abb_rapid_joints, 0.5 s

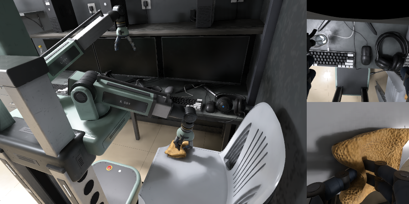R joints 72 68 56 4 -76 -157, 189 -557 693, 2 14 -99, 11 98 14, 6, tips 0 -9 144, 12 14 146, -12 14 146. L joints -20 111 248 0 -111 110, 634 -44 1112, 0 0 -100, 0 -100 0, 126, tips 0 75 145, 12 -74 147, -12 -74 147. Torso joints 603. Camera -469 -697 1433, 77 34 -54, 34 -93 -9
T_ROB_R: MoveAbsJ [72.2,68.1,56.1,3.6,-75.5,-156.9], vmax, fine, tool0;
T_ROB_R: g_MoveTo 5.6;
T_ROB_R: Set_thumb [0.0,-8.8,144.1];
T_ROB_R: Set_index [11.5,13.7,146.1];
T_ROB_R: Set_middle [-11.5,14.2,146.3];
T_ROB_L: MoveAbsJ [-20.0,111.4,248.0,0.0,-111.3,110.1], vmax, fine, tool0;
T_ROB_L: g_MoveTo 126.1;
T_ROB_L: Set_thumb [0.0,75.2,145.4];
T_ROB_L: Set_index [11.5,-74.1,146.5];
T_ROB_L: Set_middle [-11.5,-74.1,146.5];
Set_torso [603.1];

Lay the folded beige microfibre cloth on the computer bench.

T_ROB_R: MoveAbsJ [71.5,73.7,27.5,3.6,-81.0,-155.9], vmax, fine, tool0;
T_ROB_R: g_MoveTo 0.4;
T_ROB_R: Set_thumb [0.0,3.5,137.9];
T_ROB_R: Set_index [11.5,2.8,142.3];
T_ROB_R: Set_middle [-11.5,2.6,141.9];
